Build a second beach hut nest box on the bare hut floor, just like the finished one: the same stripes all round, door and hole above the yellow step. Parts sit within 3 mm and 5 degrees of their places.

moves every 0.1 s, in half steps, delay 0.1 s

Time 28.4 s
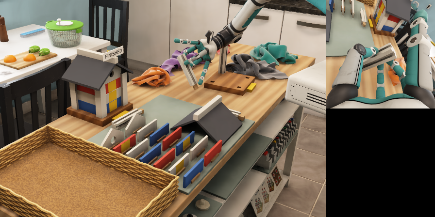C527 R528640633413532463474534590024t500478647i598468641m510516646r489515646l400468640e613549591

R509498574527534543500m499492497r501494497
R502502575530538538500
R500506566528538529500
R499514554524534522500
R499520531514520512500m499491496r500494498
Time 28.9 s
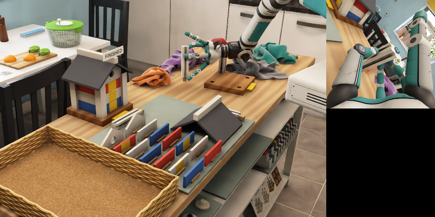C527 R529641655400502501501502600024t500478647i598468641m511516646r489515646l400468640e615560595

R500524508
R499514499
R500504497500502500500
hold
hold
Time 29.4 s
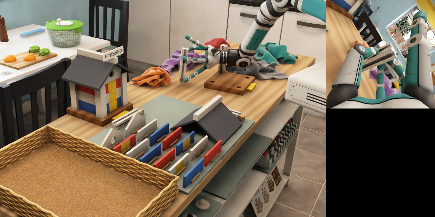C527 R529644657400500505505500600024t500478647i598468641m511516646r489515646l400468640e614563595

hold
hold
R500498497m500491497r499493498
R499498496
hold
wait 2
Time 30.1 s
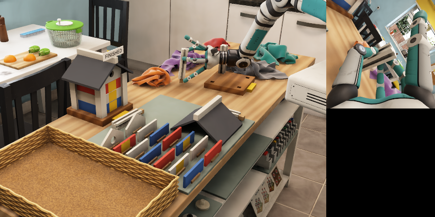C527 R528644656400500505505500600024t500477647i598468641m511516646r488515646l400468640e614563595

R501500499
R501502499500500497500
R501506499
R501506499500500494500
R501510499499500493500
R501508499499500493500
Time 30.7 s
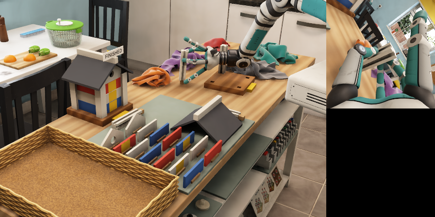C527 R528647657400504505505500600024t500477647i598468641m511516646r488515646l400468640e614563595

R500508497500500494500m501491496r499494498
R500506497500500494500
R501506499500500494500
R501506499500500492500
R501504499500500489500
